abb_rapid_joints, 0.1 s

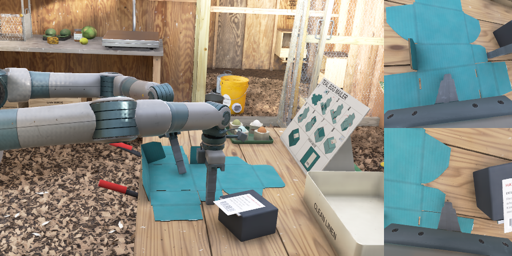R joints 103 23 -113 67 -73 80 -137, 748 -205 862, 0 -3 -100, -6 -100 3, 0. L joints 84 24 -79 93 -101 73 -113, 697 -3 867, 25 -35 -90, -6 -93 35, 0. Torso joints 580. Base. Camera 443 -1368 1510, 19 92 -33, 98 -18 5
T_ROB_R: MoveAbsJ [103.4,23.4,-113.2,66.8,-73.0,80.1,-137.3], vmax, fine, tool0;
T_ROB_R: g_MoveTo 0.0;
T_ROB_L: MoveAbsJ [83.6,24.0,-79.3,92.5,-101.5,73.2,-112.8], vmax, fine, tool0;
T_ROB_L: g_MoveTo 0.0;
Set_torso [580.2];
Set_base [0.0,0.0,0.0];

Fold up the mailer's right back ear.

T_ROB_R: MoveAbsJ [103.3,22.3,-112.9,66.1,-72.8,80.3,-136.9], vmax, fine, tool0;
T_ROB_L: MoveAbsJ [82.9,23.6,-79.9,91.9,-101.8,73.0,-113.1], vmax, fine, tool0;
Set_torso [579.3];
Set_base [0.0,-0.1,0.0];
